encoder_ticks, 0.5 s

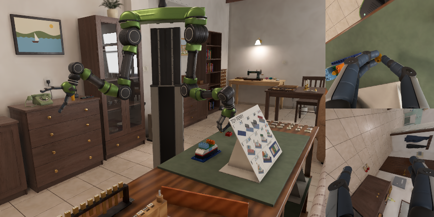R joints 44 8 120 0 -109 1, 468 -592 1135, 61 -60 -52, 36 -38 85, 126, tips 0 -75 146, 12 74 147, -12 74 147. L joints 40 -17 115 -28 -102 -108, 247 385 914, -4 -30 -95, -50 83 -24, 4, tips 0 11 145, 12 -10 146, -12 -11 147. Torso joints 761. Base. Camera 1692 222 1350, -97 -14 -20, -14 99 -3
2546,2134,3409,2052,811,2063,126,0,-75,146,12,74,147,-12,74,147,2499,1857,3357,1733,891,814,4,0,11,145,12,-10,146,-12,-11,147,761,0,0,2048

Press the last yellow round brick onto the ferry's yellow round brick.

2547,2134,3410,2053,811,2062,126,0,-75,146,12,74,147,-12,74,147,2231,1891,3362,1756,1044,667,0,0,2,142,12,-4,144,-12,-3,144,761,0,0,2048
